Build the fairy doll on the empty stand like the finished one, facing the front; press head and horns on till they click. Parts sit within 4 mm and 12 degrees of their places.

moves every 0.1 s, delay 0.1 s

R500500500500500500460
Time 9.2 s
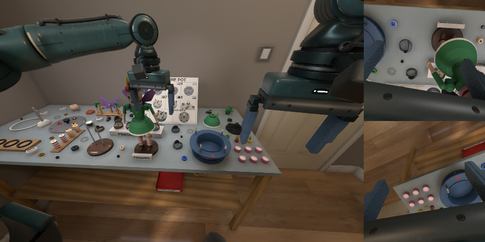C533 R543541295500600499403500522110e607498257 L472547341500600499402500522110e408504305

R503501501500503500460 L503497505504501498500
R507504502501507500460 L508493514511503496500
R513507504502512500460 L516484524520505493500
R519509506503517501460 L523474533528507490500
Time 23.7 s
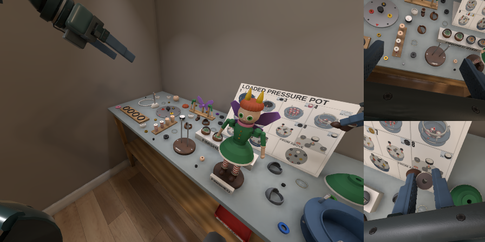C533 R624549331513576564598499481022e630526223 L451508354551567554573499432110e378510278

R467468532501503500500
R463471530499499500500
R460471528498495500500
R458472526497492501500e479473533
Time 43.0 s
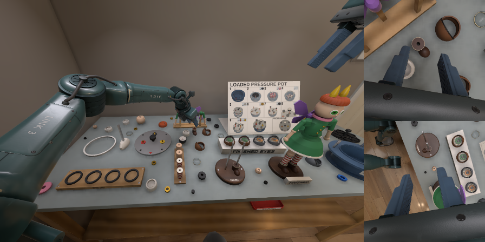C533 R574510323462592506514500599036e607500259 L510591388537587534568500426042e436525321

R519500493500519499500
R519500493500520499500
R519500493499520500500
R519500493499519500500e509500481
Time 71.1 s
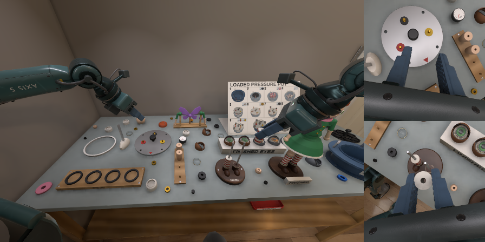C533 R555557323463586534568500573021e624520247 L452561354532585541579500439036e378520284

R493504507500499500500
R486508514
R485512515
R489513511
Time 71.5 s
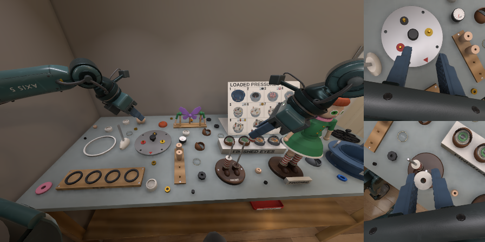C533 R551560327463587534567500574021e622520251 L452561354532585541579500439036e378520284

R495509506500500500500
hold
hold
hold
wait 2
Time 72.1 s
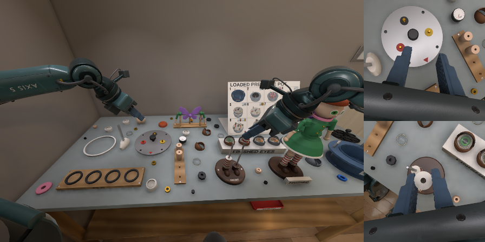C533 R549563329463587534567500574021e620521254 L452561354532585541579500439036e378520284

R500501499
R500502499
R500503499
R500504500500501500500
R500505500
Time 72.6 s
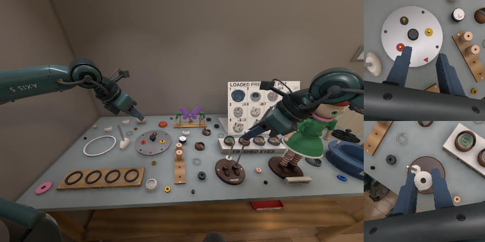C533 R549564328463587534567500574021e620521254 L452561354532585541579500439036e378520284

R500506500
R500505500
R500504499
hold
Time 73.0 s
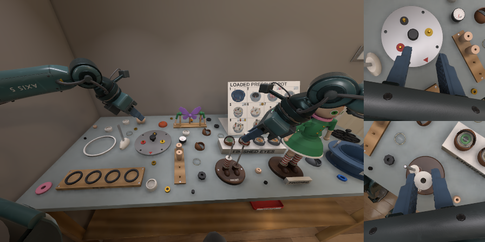C533 R550566329464587534568500573021e621522254 L452561354532585541579500439036e378520284

hold
R500503499
R499513499
R499524500499500501500
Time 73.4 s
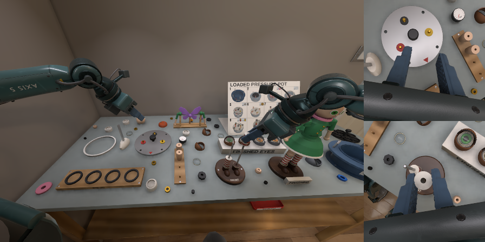C533 R550567328464587534568499573021e621522254 L452561354532585541579500439036e378520284

R500535500
R500542500
R500545500
R500543500
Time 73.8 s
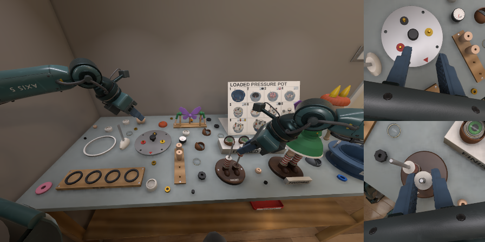C533 R549582328463587533568501574021e622527255 L452561354532585541579500439036e378520284

R500532500
R501519500
R501508500
R501503500
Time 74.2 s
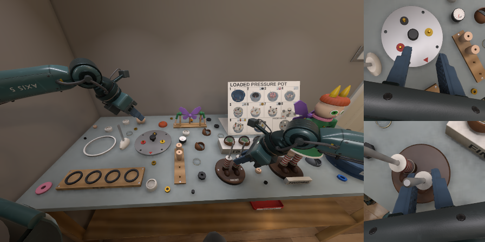C533 R549594328463586533568501574021e622533256 L452561354532585541579500439036e378520284

hold
hold
R500501499499500499514 L500500500500500500504
hold
R500500500500500500500
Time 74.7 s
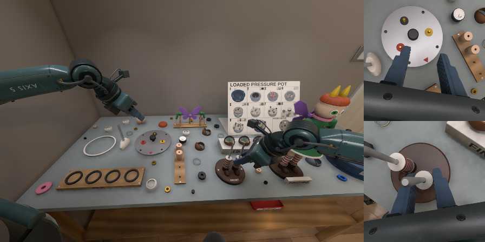C533 R549594328463587533568501574029e622533256 L452561354532585541579500439040e378520284

hold
R502494498 L494499503500498500500
R506486494 L484498508500494500500e495509497
R510477490 L472498514501488499500
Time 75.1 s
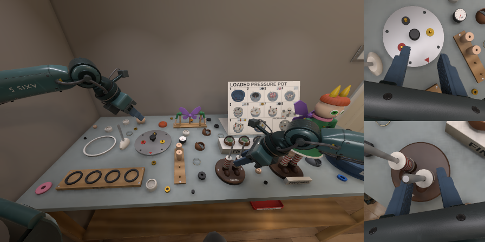C533 R550593327463587533568501574035e622533256 L451561355531585542580500440040e377520283

R512472488 L462499519502484499500
R513467489 L456499522502481499500
R514460492500502500500 L454499523502480499500
R516454493499505500500e503484484 L453499522502481499500
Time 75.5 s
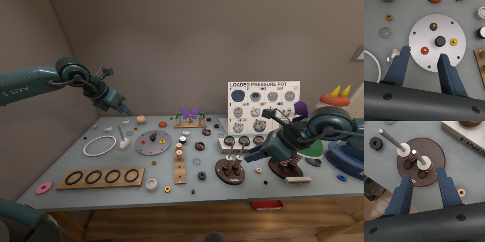C533 R555580323463587534568501573035e625530249 L435561363521584550592500461040e374525280

R520451494499509499500 L453499522503481500500
R527455493498512498500 L454499522503480500500
R535463491497515498500 L454499522502480500500
R541474490496518498500 L454499522502481500500
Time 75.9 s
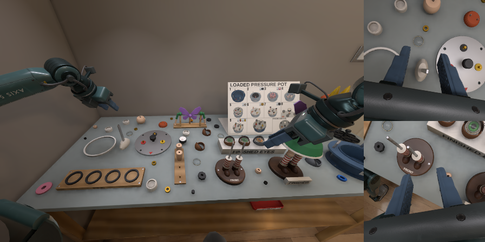C533 R565561320470588537578501563035e627525241 L415561372507582557599500488040e373528278

R542486489496519498500 L454500521503481500500
R542495489496519498500 L454500521503480500500
R542499489496519498500 L454501521502480500500
R543501489496519498500 L454505521502481501500
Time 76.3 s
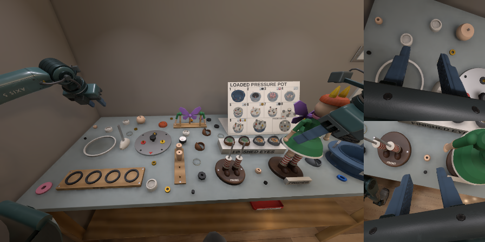C533 R583555316482591538592501539035e629525232 L395561381490580559599500517040e373529279

R542501489496519498500 L454512521503481501500
R542501488496519499500e502504483 L458523519503482501500
R542503488496519499500 L464536516502484501500
R542507488496519499500 L472546513501488501500
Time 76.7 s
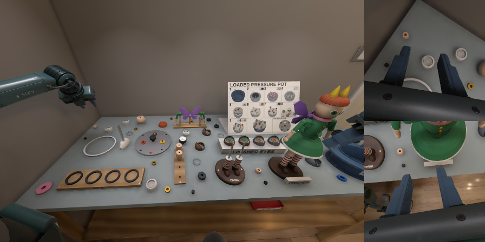C533 R601556311495593537599501512035e630528225 L377568389473578557591500542040e376528284

R542512488496519500500 L479551510501492501500
R539518488496518500500 L485548509501494500500
R534524489496516500500 L487542510501496500500
R523521493497511500500 L490532511
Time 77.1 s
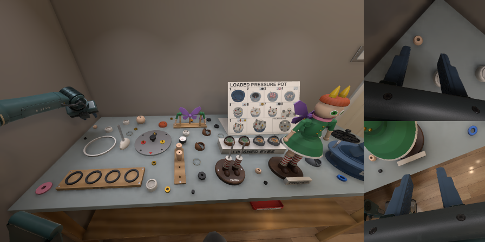C533 R618562306504595531599501486035e631532219 L368587393466577554585501553040e378532289

R511511497499505500500 L492522510
L496512507500500500500
L499505503
R499500500
